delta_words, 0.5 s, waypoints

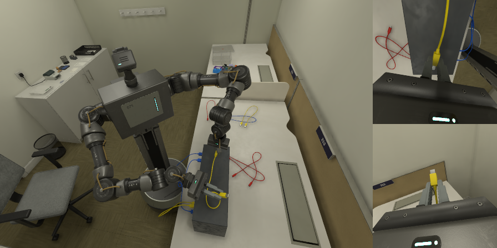R 72 726 299, 90 11 -42, -43 2 -90, 15. L 103 852 601, -6 100 1, -93 -6 35, 13. Base. Camera 1127, -6 71 70, 100 9 0

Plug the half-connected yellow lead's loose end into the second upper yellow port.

R right 1 down 1 tipaway 0 close 15 L left 29 up 19 near 1 tipaway 16 ccw 13 tipleft 31 close 13 B500500500
